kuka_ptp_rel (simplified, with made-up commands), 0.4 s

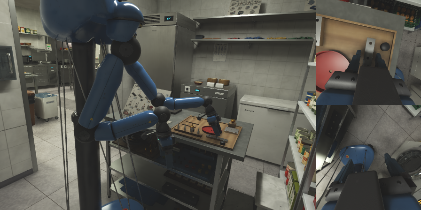R joints 0 -31 140 0 -100 -4, 269 -215 918, 15 0 -99, 8 -100 1, 94. L joints -9 30 67 15 -74 -33, 687 62 914, 35 -31 -88, -66 -75 0, 44. Torso joints 735. Base. Camera 74 -943 1383, 18 95 -26, 98 -18 5

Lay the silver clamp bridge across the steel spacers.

L: PTP_REL {A1 -0.18, A2 -0.48, A3 -3.37, A4 -0.02, A5 3.62, A6 -1.45}
